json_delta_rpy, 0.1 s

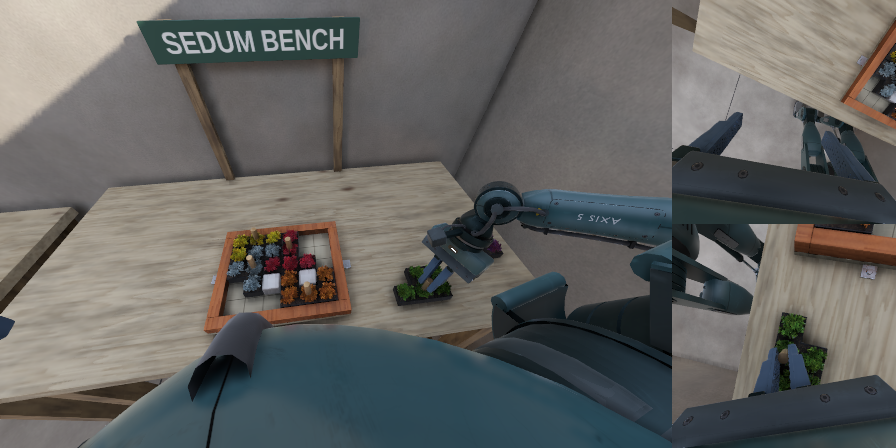R 252 -294 913, -8 36 -93, 98 21 0, 13. L 310 361 1095, 0 0 -100, 0 -100 0, 110. Base. Head -20 48. Camera 103 -27 1356, 63 -23 -74, -34 -94 0

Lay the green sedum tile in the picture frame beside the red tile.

{"right": {"position": {"x": 1.7, "y": 1.6, "z": 13.0}, "rotation": {"roll": 0.0, "pitch": 0.0, "yaw": 1.0}, "grip": 0.00}}
